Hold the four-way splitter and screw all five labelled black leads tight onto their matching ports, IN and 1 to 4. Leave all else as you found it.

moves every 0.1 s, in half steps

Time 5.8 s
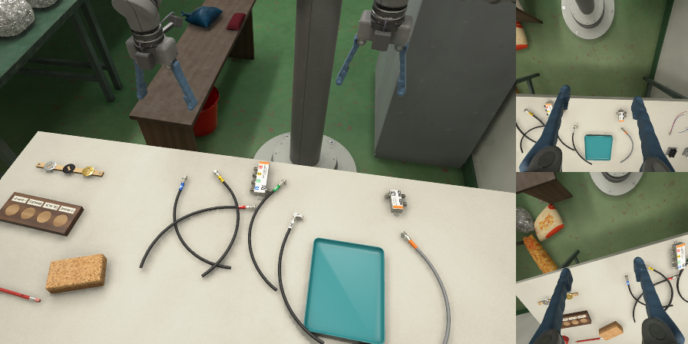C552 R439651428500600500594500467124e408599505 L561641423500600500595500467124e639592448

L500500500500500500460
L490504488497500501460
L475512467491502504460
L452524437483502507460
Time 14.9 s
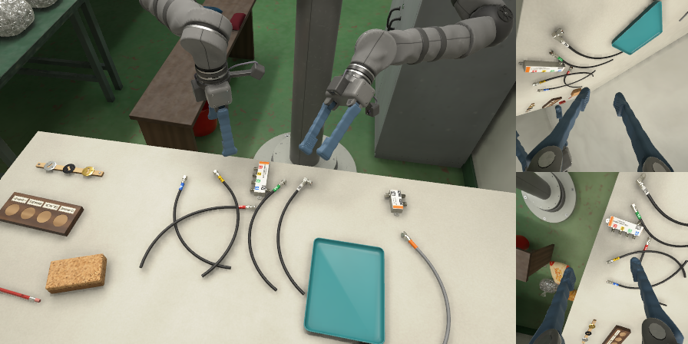C552 R476658403500600501528501404112e434596477 L525646379445543428545443431049e636625458

R600516432498574499500 L529432497421524484500
R591514437498568499500 L529430497419520483500
R574512448497556501500 L529430497419516483500
R552510464497540501500 L531428496417512482500
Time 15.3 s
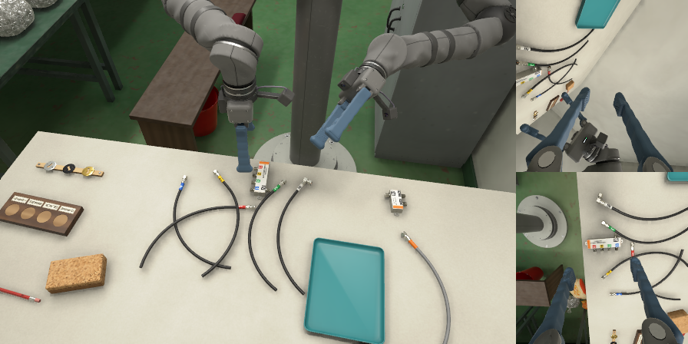C552 R489660393500600501494501400112e450594468 L529636378440517422532415457049e644629464

R531506480 L533428497418508480500
L535422498418502480500e512550547
R507500495500504500500 L538416497418498480500e502556548
L540418496425494484500e494556546
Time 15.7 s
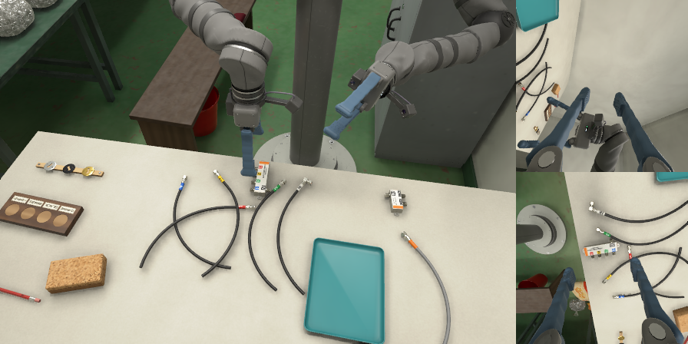C552 R492660392500600500487500401112e454594466 L535624378439490422521402496049e647635470

L538428497439494487500
L529448497457494491500
L517468498
hold
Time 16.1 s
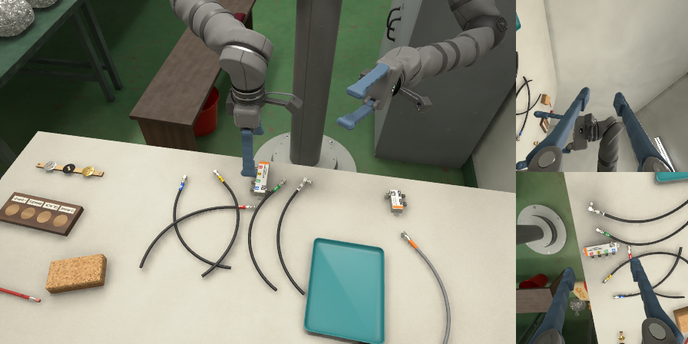C552 R492660391500600500486500401112e455594466 L539616377440476424516403519049e646640475

hold
L503498499497498501500
hold
L500500500
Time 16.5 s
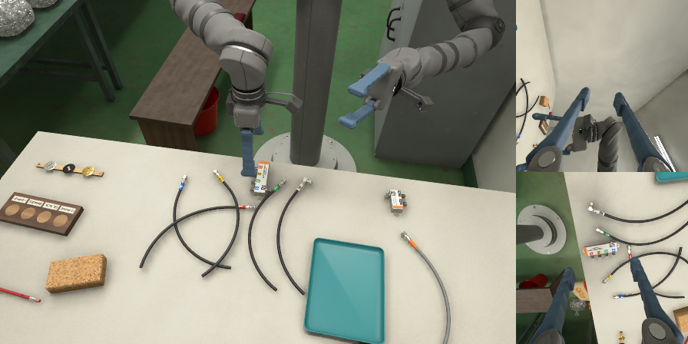C552 R492660391500600500486500401112e455594466 L539615377440474424516403520049e645641476

hold
R502508501500500500497
R506524501
R511546501
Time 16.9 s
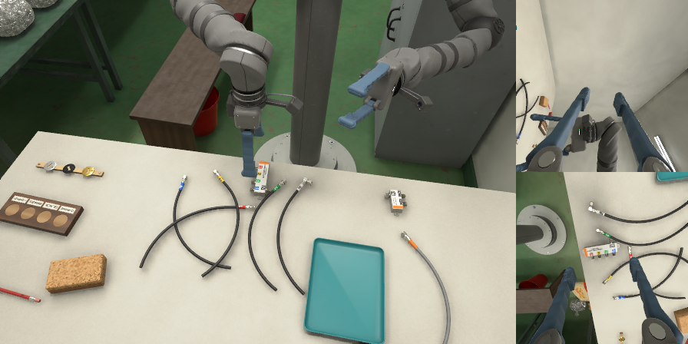C552 R492662391500600500486500401109e455594466 L539615377441474424516403521049e645642476

R515568501
R515584501
R512594499
R507590499498500499500
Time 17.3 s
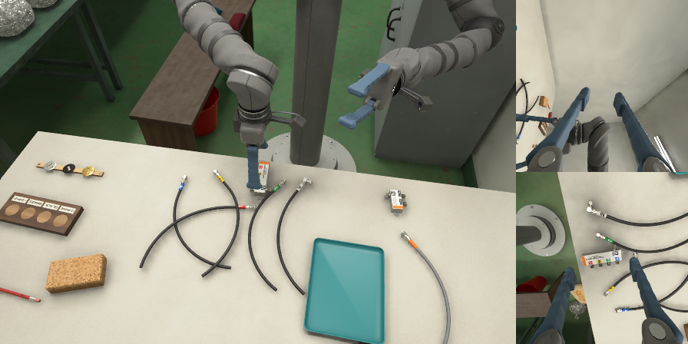C552 R495674392500600501486501401109e458600466 L539615377441474424516403520049e645642476

R504576500
R502558501
R500542500
R500528500
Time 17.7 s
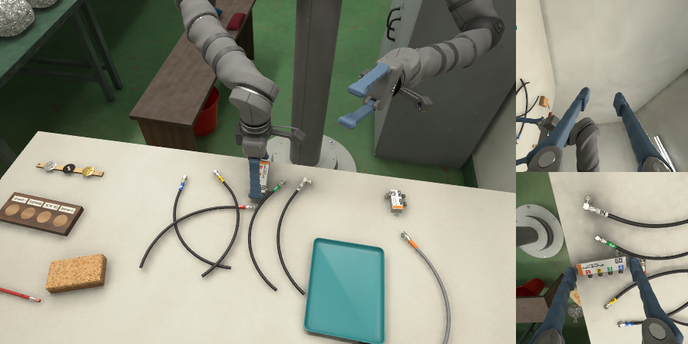C552 R495683392501600500486500401109e460606467 L539615377441474424516403520049e645642476

hold
hold
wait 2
R500500500500500500460
R500500500500500500460
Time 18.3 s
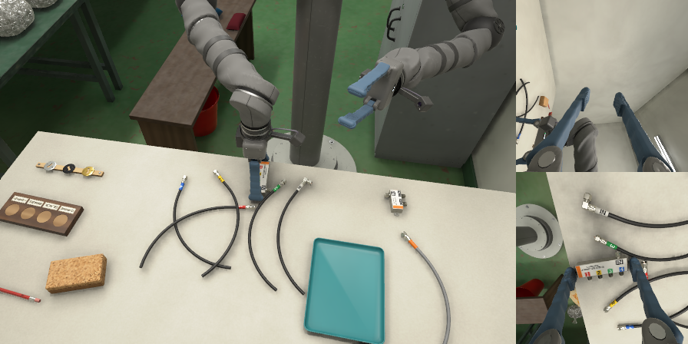C552 R495685392500600500486500401109e461607467 L539615377441474424516403520049e645642476

R500500500500500500460
hold
hold
R500500500500500500460
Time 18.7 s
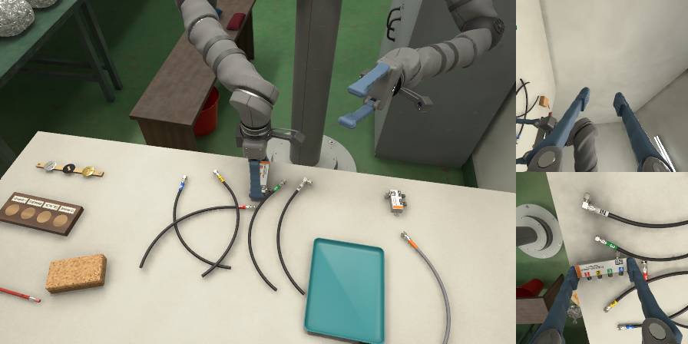C552 R495685392500600500486500401097e461607467 L539615377441474424516403520049e645642476

R500500500500500500490
R500500500500500500490
R500500500500500500490
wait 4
R500472500
R500442500500496500500
R499414497499478502500
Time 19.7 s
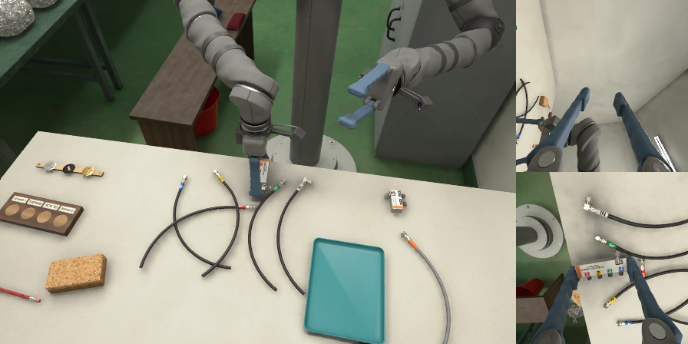C552 R495680392500600499487499401096e460606467 L539615377441474424516403521049e645642476

R498406499498454504500
R500414496498432504500
R500426496499418506500
R499436493499412506500
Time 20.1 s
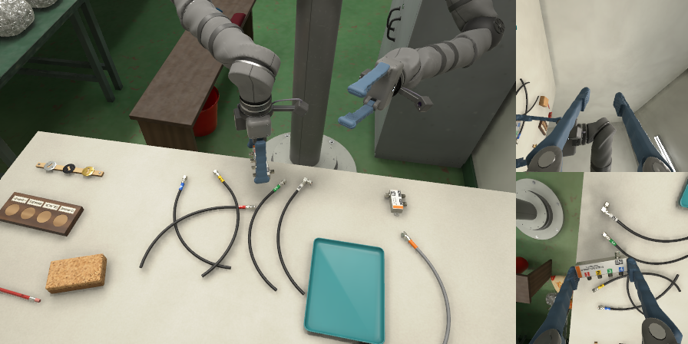C552 R495668391499600498521498402096e457600466 L539615377441474424516403520049e645642476

R501444494499410506500
R502448492498410508500
R499452493500408509500
R500456491500408509500
